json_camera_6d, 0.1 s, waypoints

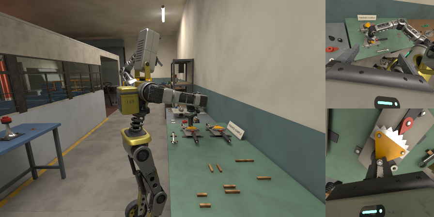R 236 139 1327, 2 98 22, -70 17 -70, 16. L -40 -377 1318, 61 76 -24, -45 7 -89, 110. Base. Camera 495, -2 -98 -22
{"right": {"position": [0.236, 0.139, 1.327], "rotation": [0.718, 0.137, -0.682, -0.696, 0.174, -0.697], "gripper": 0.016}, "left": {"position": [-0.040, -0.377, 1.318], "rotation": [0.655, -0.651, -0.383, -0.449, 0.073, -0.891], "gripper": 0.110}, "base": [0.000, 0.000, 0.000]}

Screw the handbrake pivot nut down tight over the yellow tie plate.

{"right": {"position": [0.236, 0.138, 1.327], "rotation": [0.483, 0.182, -0.856, -0.875, 0.126, -0.467], "gripper": 0.000}, "left": {"position": [-0.039, -0.378, 1.317], "rotation": [0.655, -0.651, -0.384, -0.449, 0.073, -0.891], "gripper": 0.110}, "base": [0.000, 0.000, 0.000]}
